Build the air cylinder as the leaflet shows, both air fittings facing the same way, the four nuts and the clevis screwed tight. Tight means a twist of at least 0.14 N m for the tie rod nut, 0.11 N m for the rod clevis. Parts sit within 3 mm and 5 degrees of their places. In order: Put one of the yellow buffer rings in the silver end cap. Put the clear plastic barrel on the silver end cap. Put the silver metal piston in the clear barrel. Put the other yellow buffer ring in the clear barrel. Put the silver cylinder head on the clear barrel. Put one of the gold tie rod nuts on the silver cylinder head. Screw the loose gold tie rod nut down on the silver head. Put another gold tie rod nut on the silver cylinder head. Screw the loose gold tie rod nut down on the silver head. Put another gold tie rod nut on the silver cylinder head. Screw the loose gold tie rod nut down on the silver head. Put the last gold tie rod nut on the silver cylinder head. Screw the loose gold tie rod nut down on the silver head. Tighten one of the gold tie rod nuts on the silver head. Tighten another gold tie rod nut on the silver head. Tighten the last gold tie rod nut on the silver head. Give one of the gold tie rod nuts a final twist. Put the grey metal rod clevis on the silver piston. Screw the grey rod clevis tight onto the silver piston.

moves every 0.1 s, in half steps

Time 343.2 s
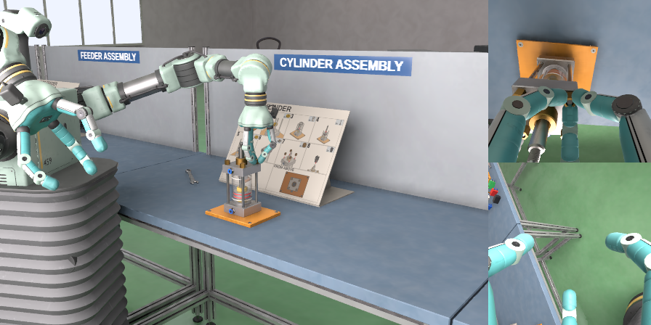C514 R436550449562575476431567527087t500449647i545525647m455525647e343543444 L507586602500600500599500488007t500512645i510494645m490495645e458529654

hold
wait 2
L498496502500520500500t500477485i472517476m530517475
L498498502500536498500t500468475i463522460m539522458
L498498502500534498500t500467474i462523458m540522456
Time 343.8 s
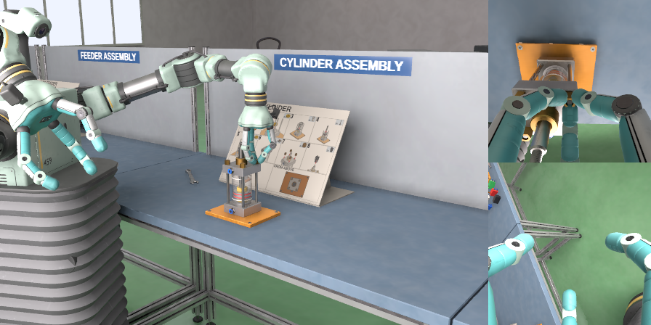C514 R436550449562575476431567527087t500449647i545525647m455525647e343543444 L507586602500600500598500478006t500511645i509494645m490495645e458528654

Li462523457
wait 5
L496496504
hold
hold
